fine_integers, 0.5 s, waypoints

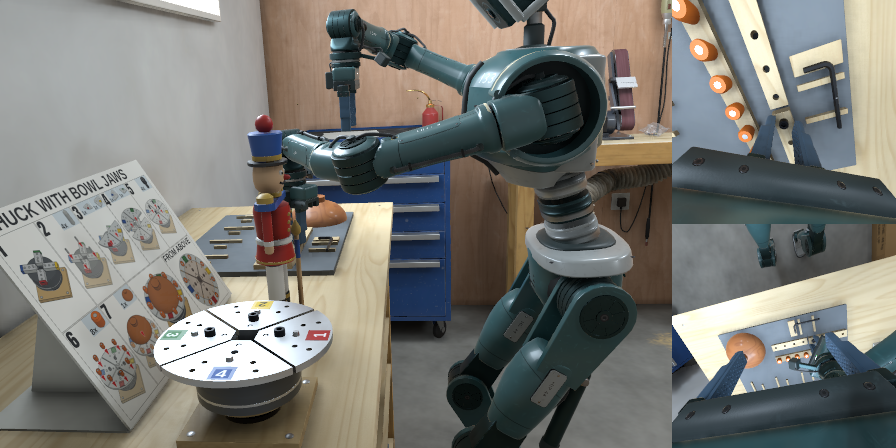R 402 -108 283, 0 0 -100, 0 100 0, 110. L 526 -25 44, 1 0 -100, -87 49 -1, 25. Base. Camera 262 1182 403, 14 -96 -26, -99 -12 -6
40221,-10824,28306,-48,-31410,-9,11000,52639,-2510,4400,-15796,27099,-48,2459,0,0,0

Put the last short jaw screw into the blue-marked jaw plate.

40215,-10818,28308,-46,-31408,-9,11000,52600,-2565,4178,-15798,27100,-43,0,-2,-8,0
